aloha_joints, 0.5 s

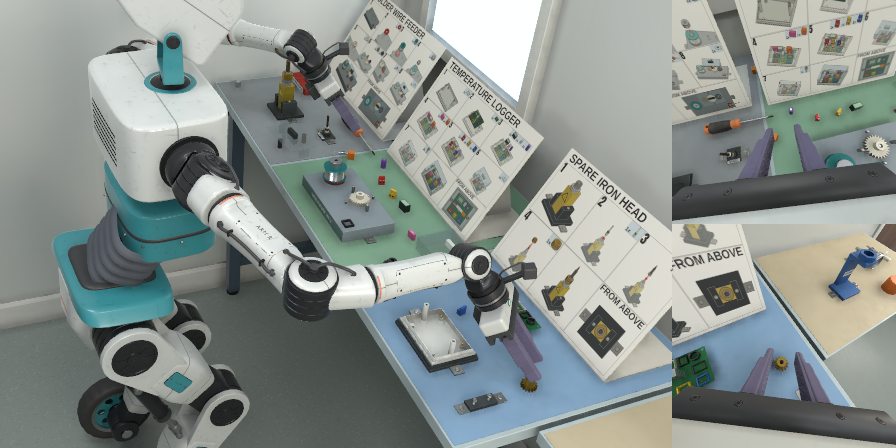R joints 57 78 -56 78 -123 61 47, 540 -677 58, 46 -41 -79, -67 -75 0, 39. L joints 88 41 -79 106 -118 79 55, 585 146 131, 56 -10 -82, -18 -98 0, 38. Torso joints 277. Base. Camera -410 -1479 1172, 42 70 -58, 88 -46 9
[1.529, 0.724, -1.387, 1.858, -2.054, 1.372, 0.966, 0.29, 0.989, 1.366, -0.985, 1.365, -2.146, 1.068, 0.819, 0.31, 0.277, 0.000, 0.000, 0.000]

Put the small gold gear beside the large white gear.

[1.529, 0.724, -1.387, 1.858, -2.054, 1.372, 0.966, 0.29, 0.943, 1.344, -1.003, 1.336, -2.166, 1.004, 0.845, 0.24, 0.277, 0.000, 0.000, 0.000]
